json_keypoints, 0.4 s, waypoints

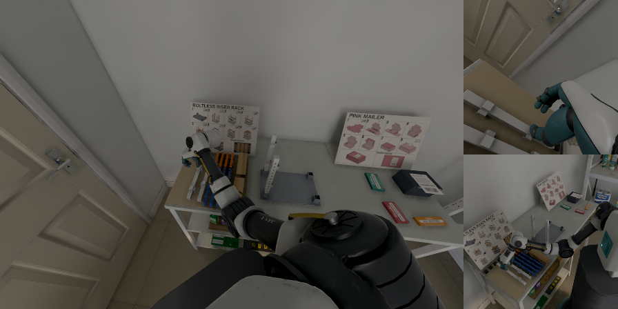R 598 -153 117, 11 -6 -99, 68 73 3, 29, tips 15 25 124, 24 69 125, 7 69 125, -10 40 66, -21 39 60. Base. Camera 61 -46 712, 59 -37 -71, -53 -85 0
{"arm": {"points": [584.8, -146.2, 235.8, 581.1, -171.0, 116.0, 614.2, -135.4, 117.5], "thumb": [15.0, 25.1, 124.5], "index": [24.1, 68.8, 124.9], "middle": [6.6, 68.7, 125.2], "ring": [-9.6, 40.5, 65.7], "little": [-21.0, 38.9, 59.7]}, "base": [0.0, 0.0, 0.000]}

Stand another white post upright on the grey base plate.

{"arm": {"points": [571.8, -131.3, 151.8, 572.2, -163.8, 33.7, 603.7, -126.0, 33.6], "thumb": [15.1, 25.2, 124.5], "middle": [6.6, 68.8, 125.2], "little": [-21.6, 38.8, 59.7]}, "base": [-0.1, 0.0, 0.000]}
